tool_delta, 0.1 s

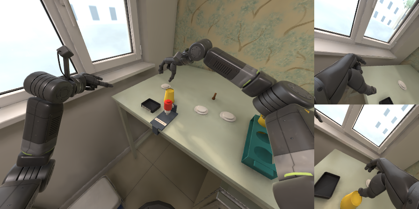R 49 247 560, -24 95 19, -60 -30 74, 62, tips 15 8 124, 24 85 125, 6 85 125, -10 40 66, -21 39 60. L -246 230 448, 58 50 64, 74 0 -67, 56, tips 15 2 124, 15 -95 126, 6 -43 75, -10 -40 66, -21 -39 59. Base. Head -8 38. Camera 1429, 0 63 77, 100 0 0

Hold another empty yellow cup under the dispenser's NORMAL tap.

R491491513510495516499t500500500i500501500m500500500r500500500l500500501 L500500500500500500501t500500500i500499500m500500500r500500500l499500500 B500500500 E501500
